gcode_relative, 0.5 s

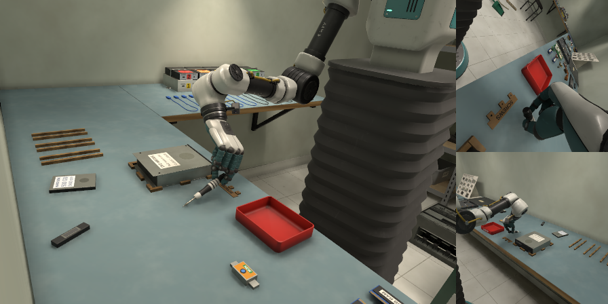R 476 -171 848, 31 2 -95, -6 100 0, 6, tips 16 33 125, 15 63 126, 6 44 73, -10 40 65, -21 39 58. Base. Camera 978 338 1226, -66 -64 -40, -72 68 9

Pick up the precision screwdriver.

G91 G1 X17.6 Y-24.1 Z23.4 A1.1 B-14.2 C14.7 S2.3
